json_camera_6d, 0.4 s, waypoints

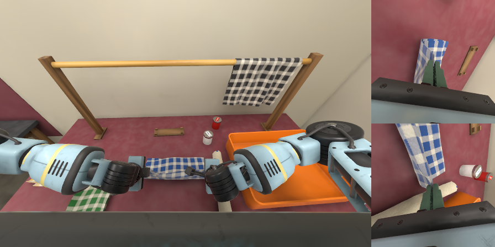R 93 205 536, -2 22 97, -1 -98 22, 3. L -177 203 535, 1 29 96, 0 -96 29, 3. Base. Head 0 45. Camera 1429, 0 -71 -70
{"right": {"position": [0.093, 0.205, 0.536], "rotation": [-1.000, 0.005, -0.017, -0.009, -0.975, 0.222], "gripper": 0.003}, "left": {"position": [-0.177, 0.203, 0.535], "rotation": [-1.000, 0.002, 0.011, 0.002, -0.958, 0.287], "gripper": 0.003}, "base": [0.000, 0.000, 0.000], "head": [0.001, 0.782]}

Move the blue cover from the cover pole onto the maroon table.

{"right": {"position": [0.093, 0.285, 0.541], "rotation": [-1.000, 0.006, -0.018, -0.010, -0.975, 0.224], "gripper": 0.004}, "left": {"position": [-0.176, 0.283, 0.539], "rotation": [-1.000, 0.005, 0.015, 0.000, -0.958, 0.288], "gripper": 0.004}, "base": [0.000, 0.000, 0.000], "head": [0.001, 0.782]}
